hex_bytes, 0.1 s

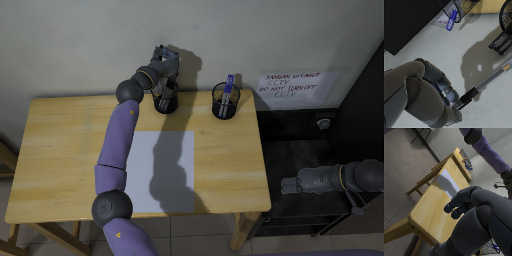R 284 896 320, -14 96 23, -99 -15 2, 60, tips 17 2 105, 26 78 107, 7 78 107. L -82 758 689, -7 7 100, -99 -16 -6, 4, tips 15 -17 106, 26 -36 98, 7 -36 98. Camera 1012, -1 87 50, 100 1 0

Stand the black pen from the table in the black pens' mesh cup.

8008008008008008004748008008008008008008008008008927EA801800800800FFF800800800800800800800800800
